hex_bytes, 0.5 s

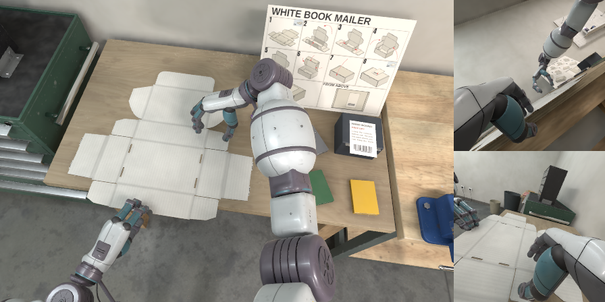R -27 773 470, -16 96 -25, -94 -7 33, 64, tips 22 16 153, 29 101 154, 6 101 154. L -226 825 224, 30 64 71, -26 77 -59, 27, tips 21 -34 153, 29 -81 155, 6 -82 155. Base. Camera 1698, 2 89 46, 100 -2 0

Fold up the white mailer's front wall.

75483BA1784A87866F6DA7F47EB80080080D80080080E800802805804800800800C54800800800800800800800800800800800800
